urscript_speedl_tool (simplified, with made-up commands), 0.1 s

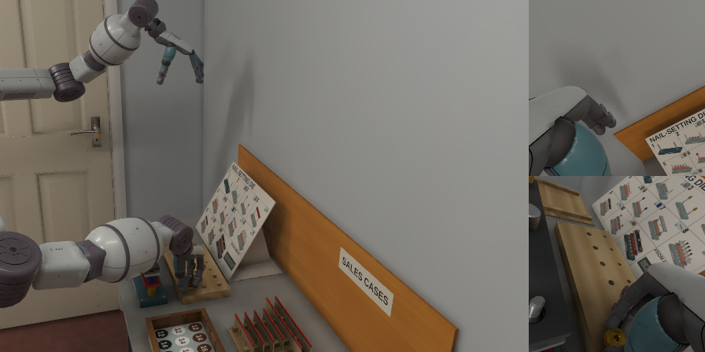R -187 837 1349, 0 100 0, 39 0 92, 20, tips 21 38 153, 34 78 154, 9 78 154. L -279 301 1807, 0 100 0, -89 0 -45, 119, tips 22 14 152, 30 -130 154, 6 -130 154. Base. Camera 888, 2 34 94, 100 -5 0

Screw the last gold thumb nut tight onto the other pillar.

right: speedl(in_tool([0.020, -0.011, -0.139, 0.02, 0.01, -0.45]), a=5)
right: rq_move(245)
right: set_thumb([0.000, 0.000, 0.000])
right: set_index([0.000, 0.000, 0.000])
right: set_middle([0.000, 0.000, 0.000])
left: speedl(in_tool([0.000, 0.000, 0.000, 0.00, 0.00, 0.00]), a=5)
left: rq_move(0)
left: set_thumb([0.000, 0.000, 0.000])
left: set_index([0.000, 0.000, 0.000])
left: set_middle([0.000, 0.000, 0.000])
set_base([0.000, 0.000, 0.00])
